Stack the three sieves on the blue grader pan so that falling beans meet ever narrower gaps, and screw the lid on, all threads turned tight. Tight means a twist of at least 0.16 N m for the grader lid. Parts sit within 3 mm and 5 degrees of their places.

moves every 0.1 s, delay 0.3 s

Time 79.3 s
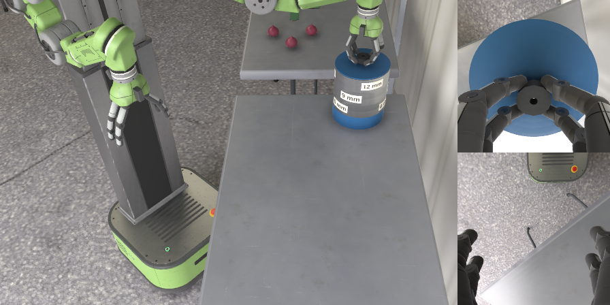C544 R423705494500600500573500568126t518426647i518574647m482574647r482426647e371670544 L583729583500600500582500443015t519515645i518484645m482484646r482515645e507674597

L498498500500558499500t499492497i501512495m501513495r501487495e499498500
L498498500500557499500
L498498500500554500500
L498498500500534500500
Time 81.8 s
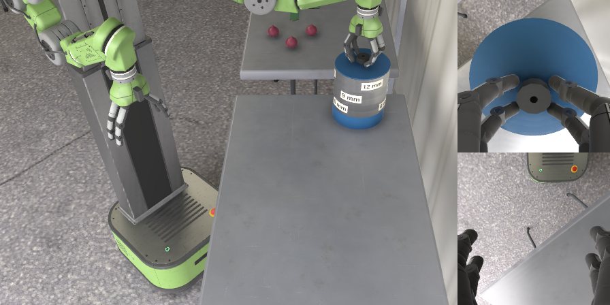C544 R423705494500600500573500568126t518426647i518574647m482574647r482426647e371670544 L583729583500600500581500441033t519524647i518475647m482475646r482525646e507674597

L499498500500445500500
L499499500500445500500
L498500500500445500500
L498498501500445500500
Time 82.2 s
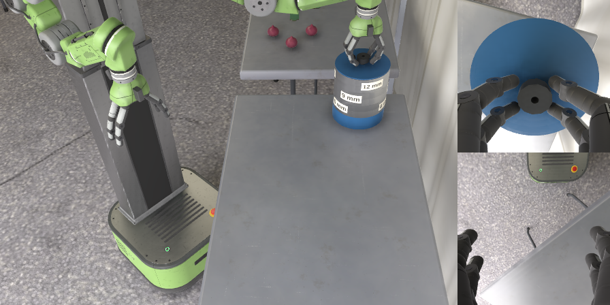C544 R423705494500600500573500568126t518426647i518574647m482574647r482426647e371670544 L583728583501600499596500530033t519524647i518475647m482475646r482525646e507676597

L498498500500445500500
L499499500499445500500
L499499500499445500500
L499499501500445501500
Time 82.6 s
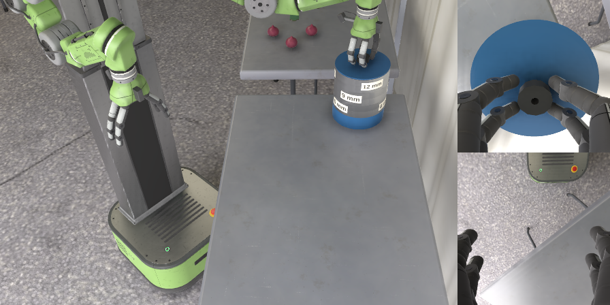C544 R423705494500600500573500568126t518426647i518574647m482574647r482426647e371670544 L583729583501600500552500585033t519524647i518475647m482475646r482525646e507677597

L499499500500445500500
L498499500500445500500
L498499500499445500500
L499498500499445500500
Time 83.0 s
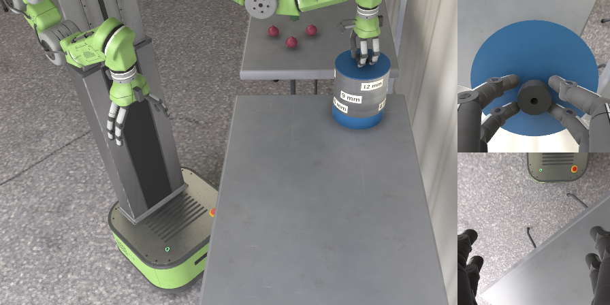C544 R423705494500600500573500568126t518426647i518574647m482574647r482426647e371670544 L583729583500600500473500596033t519524647i518475647m482475646r482525646e508677597

L499498500500445500500
L498498501500445500500
L498499500500448500500
L498499500500467500500
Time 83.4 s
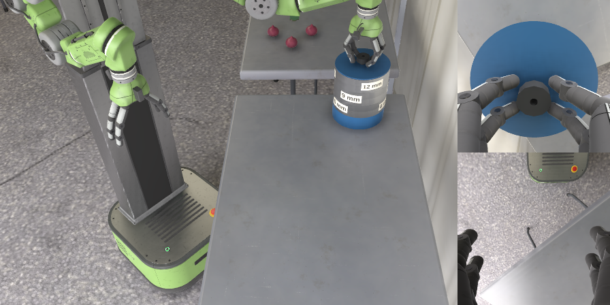C544 R423705494500600500573500568126t518426647i518574647m482574647r482426647e371670544 L583729583500600499411500545033t519524647i518475647m482475646r482525646e508678597

hold
hold
L499499500
hold
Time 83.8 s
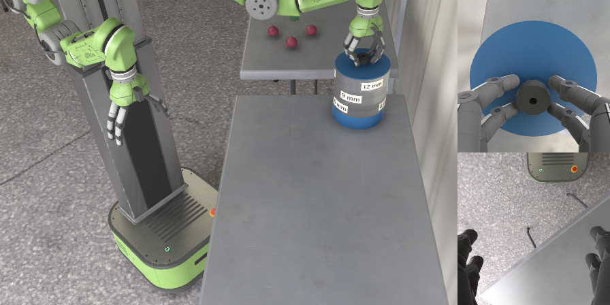C544 R423705494500600500573500568126t518426647i518574647m482574647r482426647e371670544 L583728583500600500403500477033t519524647i518475647m482475646r482525646e508678597

Lt500497500i500503500m500502501r500498501
Lt500495500i500505500m500504501r500496501
L499499501500502500500t500495500i500505500m500505500r500496500
L499499501500503500500t500495500i500505500m500506500r500494500
L499498500500503499500t500495500i500505500m500506500r500494500
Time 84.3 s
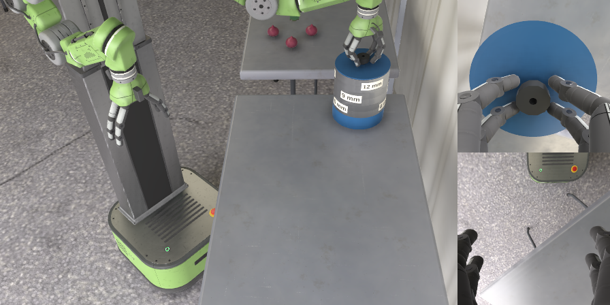C544 R423705494500600500573500568126t518426647i518574647m482574647r482426647e371670544 L583729583500600500403500477029t519522647i518477647m482477647r482524647e508678597

L498498500500504499500t500495500i500505500m500505500r500495500
L498499500500507500500t500499500i500506500m500501500r500498500
L499499500500512500500t500496499i500506498m500507498r500494498
L499499500500518500500t500488495i500518492m500520492r500482492
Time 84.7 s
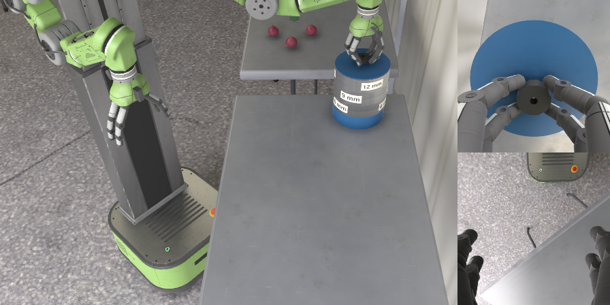C544 R423705494500600500573500568126t518426647i518574647m482574647r482426647e371670544 L583728583501600500402501481019t519517647i518482647m482482647r482519647e508678597

L498499500500532500500t500480490i500528485m500530485r500470485
L498499500500546500500t500478489i500531483m500532483r500468483
L498499500500552500500
L498499500500553499500t499480490
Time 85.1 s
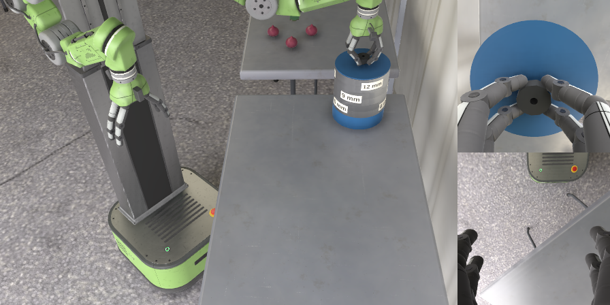C544 R423705494500600500573500568126t518426647i518574647m482574647r482426647e371670544 L583729583500600500400500504014t519515646i518485646m482485647r482516646e508678597

L498499500500554499500
L498499500500554500500
L499499500501554500500
L499499500501553500500
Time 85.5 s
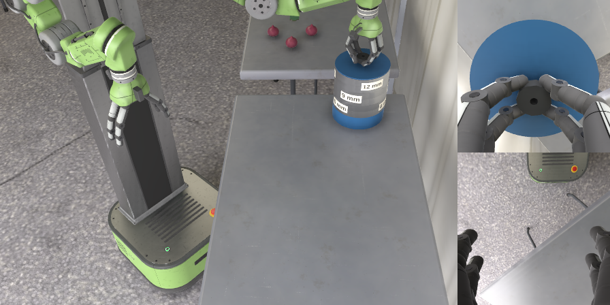C544 R423705494500600500573500568126t518426647i518574647m482574647r482426647e371670544 L583729583501600499439501579011t520513646i518486646m482486646r482515646e507678597

L498499500500553500500
L499499500500554500500
L499500500500554499500
L499500500500554499500
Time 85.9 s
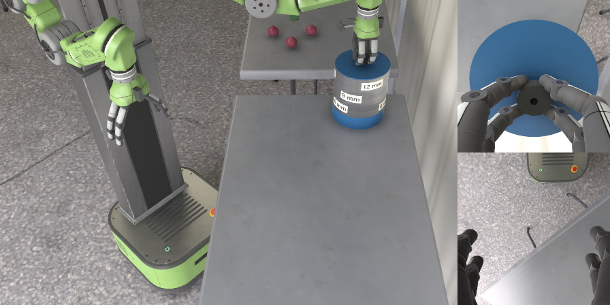C544 R423705494500600500573500568126t518426647i518574647m482574647r482426647e371670544 L583729583500600500504500600011t520513646i518486646m482486646r482515646e508677597

L499500500500553500500
L499500500501553500500
L499500500500554499500
L499500500500554499500
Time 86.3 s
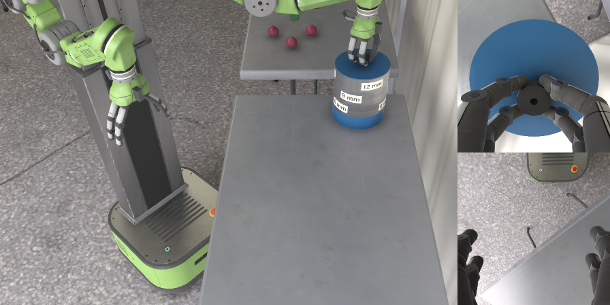C544 R422705494500600500573500568126t518426647i518574647m482574647r482426647e371670544 L583729583500600499575500566011t520513646i518486646m482486646r482515646e507676597

Re500499500 L499500500500553500500e500501500
L499501500500551500500
L499503500500540499500
L498505500500527499500
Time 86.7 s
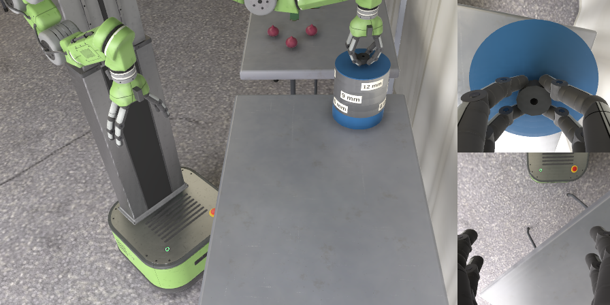C544 R422705494500600500573500568126t518426647i518574647m482574647r482426647e371670544 L583729583500600500599500483011t520513646i518486646m482486646r482515646e508675597

L499507500500521500500
L499509500500520500500
L499509500500523500500t498481491i501530484m501529485r501470485
L499509500500524501500i501530484m501529485r501470485
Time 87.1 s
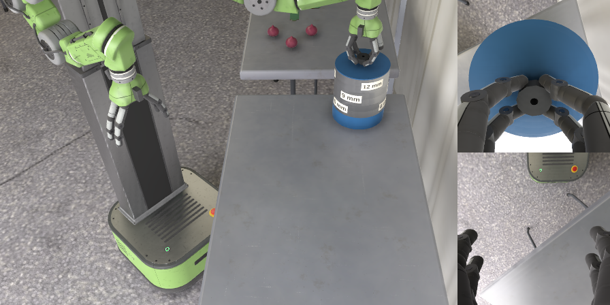C544 R422705494500600500573500568126t518426647i518574647m482574647r482426647e371670544 L583729583501600499580499440011t520513645i518486646m482486646r482515646e508675597

L499509500500520501500i501530484m501528485r501470484
L499509500500514501500i501530484m501528485r501470484
L501501500500499500500t497483491i501531484m501528485r501469484
Li502532484m502527486r502469484
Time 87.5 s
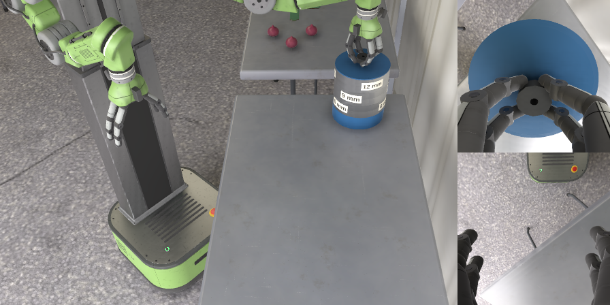C544 R422705494500600500573500568126t518426647i518574647m482574647r482426647e371670544 L583729583501600499560499420011t520512645i518485646m482487645r482515646e508674597

Li502531484m502527486r502470484
Li502531483m502528485r502471484
Li502531483m502528485r502471484
Lt497485493i502527487m502524488r502474488
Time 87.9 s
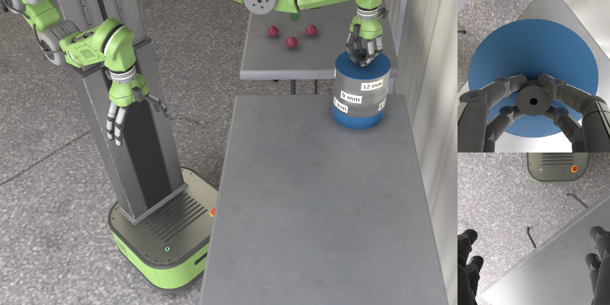C544 R422705494500600500573500568126t518426647i518574647m482574647r482426647e371670544 L583729583501600500559499419011t520512645i518484646m482487645r482515646e507674597

Lt499494497i501512496m501511496r501489496
L500502500t500501500i500500501m500500501r500500501
Lt500501500i500499500m500499500r500501500
L500501500t500502500i500499500m500499500r500501500
L500500501t499502500i500499499m500498499r500502499
L500497501t499505500i500497500m500496500r500504500
L500492501t498513501i500490500m500488501r500512500
L499486501t498519501i500484500m500482501r500515501
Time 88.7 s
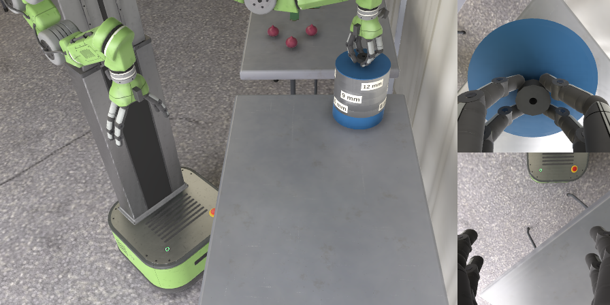C544 R422705494500600500573500568126t518426647i518574647m482574647r482426647e371670544 L583729583501600499559499419017t521514645i518481647m482484646r482517646e508674597

L498475501t499513501i500488500m500482500r500511500
L498465500i500495500m500492500r500506500
L498458500t500501500m500499500
L498458500m500503500
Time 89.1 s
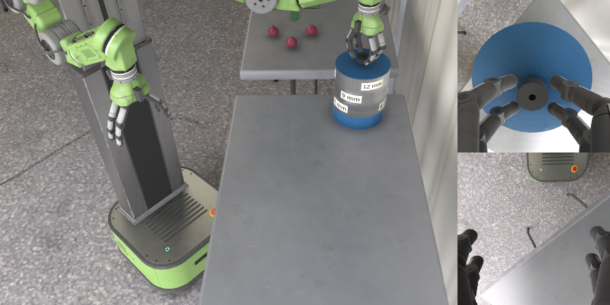C544 R423705494500600500573500568126t518426647i518574647m482574647r482426647e371670544 L584724583501600499559499419047t519531646i518468647m482468647r482530647e508672597

L499467500
L499479500
L498490500
hold
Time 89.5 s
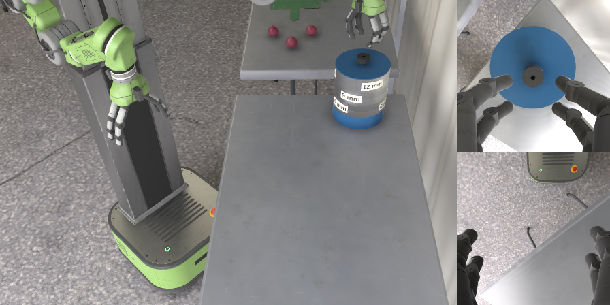C544 R423705494500600500573500568126t518426647i518574647m482574647r482426647e371670544 L584707583501600499559499419048t519532646i518468647m482467647r482532646e510665597

hold
L499499501
hold
hold
hold
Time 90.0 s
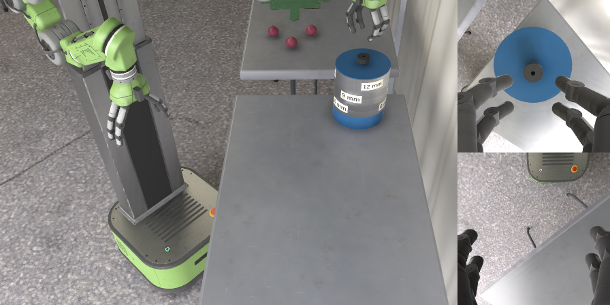C544 R423705494500600500573500568126t518426647i518574647m482574647r482426647e371670544 L583705583501600499559499419048t519532646i518468647m482467647r482532646e510664597

hold
hold
L498498500
hold
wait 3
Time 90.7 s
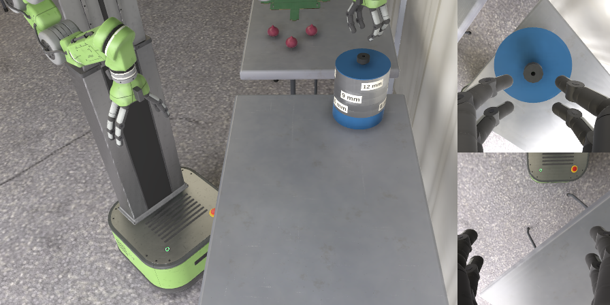C544 R423705494500600500573500568126t518426647i518574647m482574647r482426647e371670544 L584705583501600499559499419048t519532646i518468647m482467647r482532646e510663597

hold
hold
hold
hold
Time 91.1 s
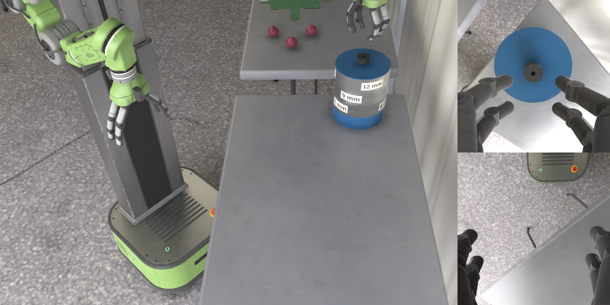C544 R423705494500600500573500568126t518426647i518574647m482574647r482426647e371670544 L584705583501600499559499419048t519532646i518468647m482467647r482532646e510663597

hold
hold
hold
hold
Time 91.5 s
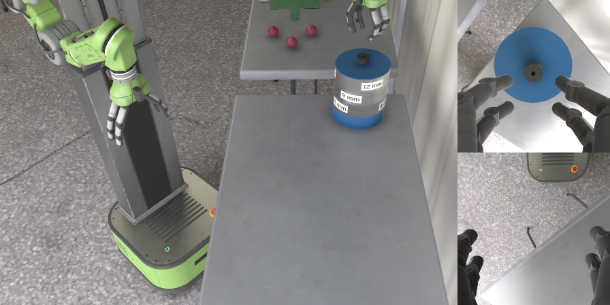C544 R423705494500600500573500568126t518426647i518574647m482574647r482426647e371670544 L584705583501600499559499419048t519532646i518468647m482467647r482532646e510663597

done
